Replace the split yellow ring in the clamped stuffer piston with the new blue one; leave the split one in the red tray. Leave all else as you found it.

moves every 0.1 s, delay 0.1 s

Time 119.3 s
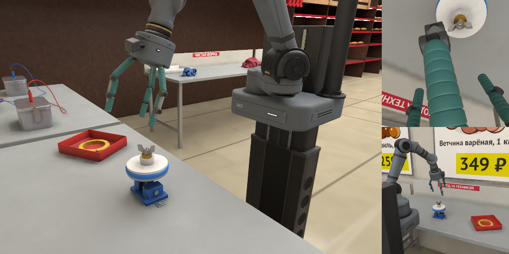C520 R465553411468592478588538530118e540460436

R491487493494500508500
R495493497496500505500
hold
hold
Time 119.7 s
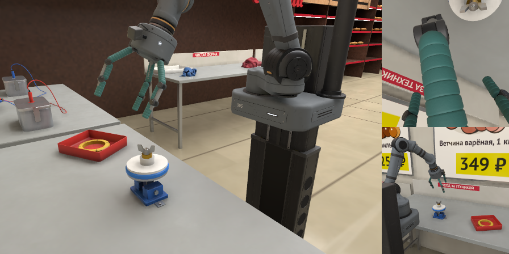C520 R462548408458586472583549528128e545458437

hold
hold
hold
hold
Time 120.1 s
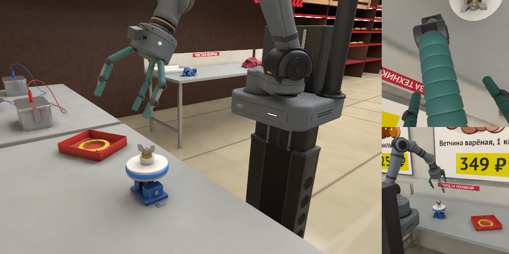C520 R462548408459586472583549528128e545458437

hold
hold
hold
hold
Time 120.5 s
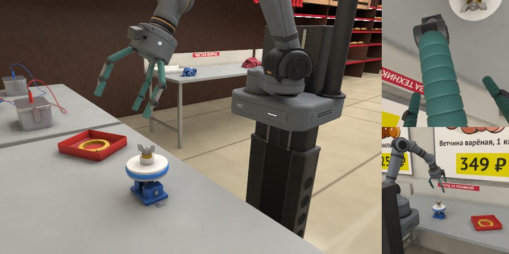C520 R462548408459586472583549528128e545458437

done
